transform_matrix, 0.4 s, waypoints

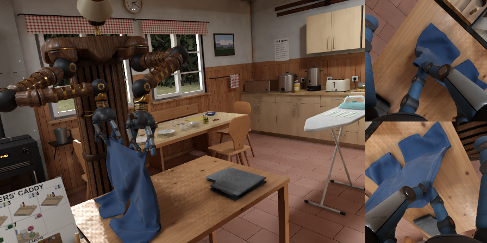R 447 -165 1149, 7 -2 -100, -24 97 -3, 0, tips 0 -6 181, 116 0 177, 1 12 183, -116 0 177. L 789 -136 1148, 23 -24 -94, -3 -97 24, 0, tips 0 3 180, 116 0 177, -4 -12 184, -116 0 177. Base. Camera 1796 -564 1481, -82 53 -20, 56 82 -10
right matrix: -0.968 -0.241 0.070 0.447 -0.243 0.970 -0.015 -0.165 -0.064 -0.032 -0.997 1.149; gripper: 0.000; thumb: 0.000 -0.006 0.181; index: 0.116 0.000 0.177; middle: 0.001 0.012 0.183; ring: -0.116 0.000 0.177
left matrix: 0.974 -0.031 0.226 0.789 0.024 -0.971 -0.237 -0.136 0.227 0.236 -0.945 1.148; gripper: 0.000; thumb: 0.000 0.003 0.180; index: 0.116 0.000 0.177; middle: -0.004 -0.012 0.184; ring: -0.116 0.000 0.177
base: 0.000 0.000 0.000

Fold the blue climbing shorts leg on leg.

right matrix: -0.974 -0.221 0.057 0.442 -0.224 0.974 -0.046 -0.104 -0.045 -0.058 -0.997 1.089; thumb: 0.000 0.032 0.153; middle: 0.000 -0.041 0.136
left matrix: 0.983 -0.022 0.184 0.785 0.020 -0.975 -0.221 -0.076 0.184 0.221 -0.958 1.089; thumb: 0.000 -0.030 0.153; middle: 0.000 0.045 0.137; ring: -0.115 0.000 0.177
